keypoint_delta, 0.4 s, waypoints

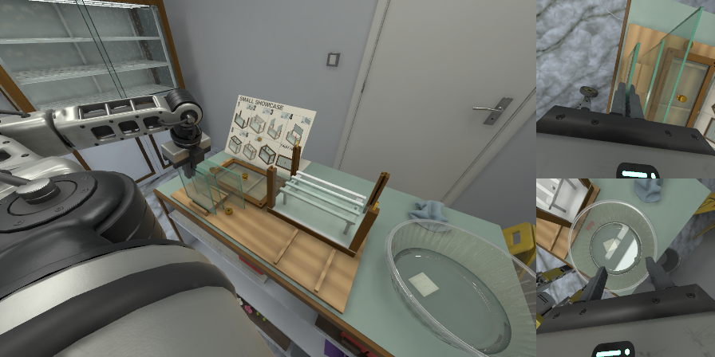R 481 243 148, -6 95 30, 98 0 20, 67. L -230 326 433, -25 95 17, 57 0 82, 4. Base. Head 47 39. Camera 514, 0 63 78, 100 0 0

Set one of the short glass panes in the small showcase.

R500501500 L629479407499500499503500507 B500500500 E499500
